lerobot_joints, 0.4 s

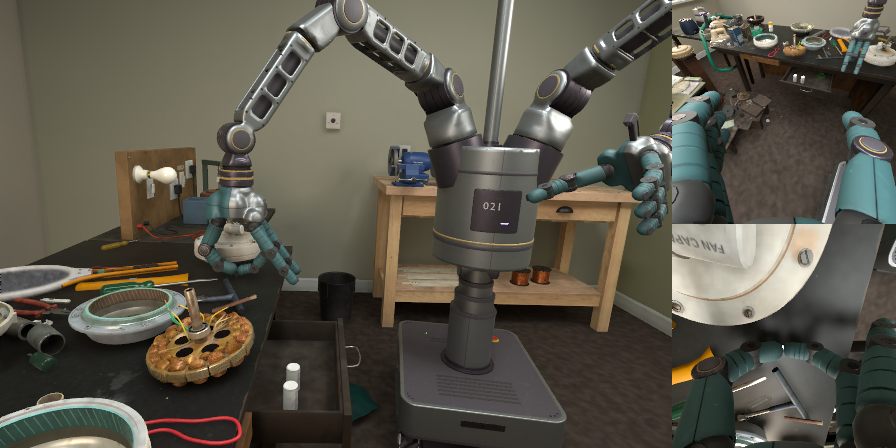R joints 33 53 -23 80 7 35 -148, 551 -730 143, -1 -1 -100, -14 99 -1, 0, tips 0 -16 208, 37 150 219, 0 12 210, -37 150 219. L joints 25 37 1 135 -80 -46 84, 593 68 388, 49 -76 -43, -85 -52 -3, 202, tips 0 120 232, 37 -117 234, 0 -117 234, -37 -117 234. Torso joints 155. Camera 1490 -344 496, -97 -13 -21, -14 99 4
{"right_j1.pos": 32.9, "right_j2.pos": 53.2, "right_j3.pos": -23.3, "right_j4.pos": 79.6, "right_j5.pos": 6.8, "right_j6.pos": 34.9, "right_j7.pos": -148.1, "right_grip.pos": 0, "right_thumb_x.pos": 0.0, "right_thumb_y.pos": -16.4, "right_thumb_z.pos": 208.1, "right_index_x.pos": 36.8, "right_index_y.pos": 149.6, "right_index_z.pos": 218.8, "right_middle_x.pos": 0.0, "right_middle_y.pos": 11.7, "right_middle_z.pos": 210.4, "right_ring_x.pos": -36.8, "right_ring_y.pos": 149.6, "right_ring_z.pos": 218.8, "left_j1.pos": 24.9, "left_j2.pos": 37.3, "left_j3.pos": 0.9, "left_j4.pos": 134.9, "left_j5.pos": -80.5, "left_j6.pos": -46.3, "left_j7.pos": 83.6, "left_grip.pos": 100, "left_thumb_x.pos": 0.0, "left_thumb_y.pos": 119.6, "left_thumb_z.pos": 231.8, "left_index_x.pos": 36.8, "left_index_y.pos": -116.9, "left_index_z.pos": 234.5, "left_middle_x.pos": 0.0, "left_middle_y.pos": -116.9, "left_middle_z.pos": 234.5, "left_ring_x.pos": -36.8, "left_ring_y.pos": -116.9, "left_ring_z.pos": 234.5, "t1.pos": 155.4}

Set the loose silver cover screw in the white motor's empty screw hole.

{"right_j1.pos": 32.9, "right_j2.pos": 53.0, "right_j3.pos": -23.3, "right_j4.pos": 79.8, "right_j5.pos": 6.7, "right_j6.pos": 35.0, "right_j7.pos": -148.2, "right_grip.pos": 0, "right_thumb_x.pos": 0.0, "right_thumb_y.pos": -11.7, "right_thumb_z.pos": 205.9, "right_index_x.pos": 36.9, "right_index_y.pos": 142.5, "right_index_z.pos": 223.2, "right_middle_x.pos": 0.0, "right_middle_y.pos": 4.9, "right_middle_z.pos": 207.0, "right_ring_x.pos": -36.9, "right_ring_y.pos": 142.5, "right_ring_z.pos": 223.2, "left_j1.pos": 24.9, "left_j2.pos": 37.3, "left_j3.pos": 0.9, "left_j4.pos": 134.9, "left_j5.pos": -80.5, "left_j6.pos": -46.3, "left_j7.pos": 83.6, "left_grip.pos": 100, "left_thumb_x.pos": 0.0, "left_thumb_y.pos": 119.6, "left_thumb_z.pos": 231.8, "left_index_x.pos": 36.8, "left_index_y.pos": -116.9, "left_index_z.pos": 234.5, "left_middle_x.pos": 0.0, "left_middle_y.pos": -116.9, "left_middle_z.pos": 234.5, "left_ring_x.pos": -36.8, "left_ring_y.pos": -116.9, "left_ring_z.pos": 234.5, "t1.pos": 155.4}
